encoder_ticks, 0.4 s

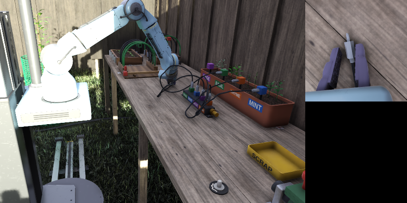R joints -13 55 -6 94 81 35 47, 679 190 19, 37 51 -77, 81 -59 -1, 24. Torso joints 530. Base. Camera 159 -1092 448, 27 89 -37, 96 -28 3
1898,2673,1982,3115,2973,2447,2581,24,530,0,0,2048

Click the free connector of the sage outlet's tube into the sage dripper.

1900,2675,1985,3116,2981,2447,2572,0,530,0,0,2048
